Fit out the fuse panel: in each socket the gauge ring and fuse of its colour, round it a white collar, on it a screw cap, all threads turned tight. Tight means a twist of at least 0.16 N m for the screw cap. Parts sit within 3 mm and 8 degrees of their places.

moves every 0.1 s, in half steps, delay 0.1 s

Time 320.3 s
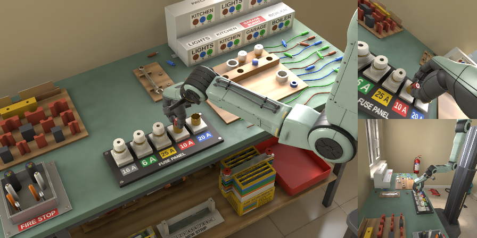C546 R485725469500600500455500589016t520537649i531573650m508572650r486552567e572663394

R500500500t500500499i500502500m500502500
R500494500t500496499i500505500m500507500r500500501
R500484500t500491500i500508500m500512500r500498505
R503462503t500490500i500510500m500512500r500499506
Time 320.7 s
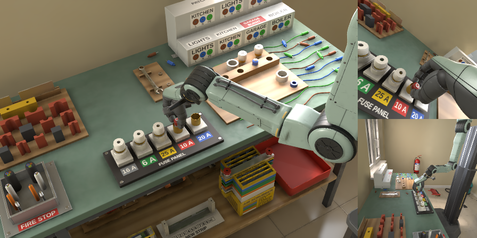C546 R485724469500600500455500589023t520535648i531576650m508577650r486552568e573664394

R510444507t500490500i500511500m500510500r500499506
R527434517500504500500t500492500i500510500m500507500r501499506
R545436528500506500500i500506500r501499505
R565454542499510499500r500498504
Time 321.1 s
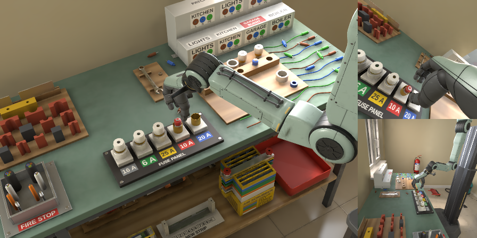C546 R489711472499600500456500590048t520523648i531590650m508590650r486550576e574664393

R584474554499512499500m500501500
R595490562500514500500r500499502
R603498566501516499500
R607500567501516499500
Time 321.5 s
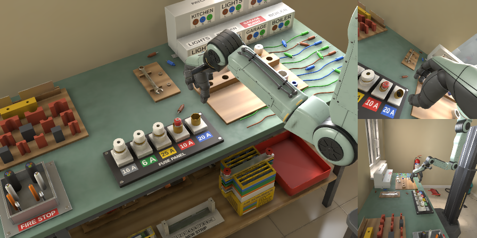C546 R508706484499600499465500594050t520521648i531591650m508591650r486548580e576664391

R607502567501516499500
R606502569501518499500
R606500569500518497500
R607500570500516497500
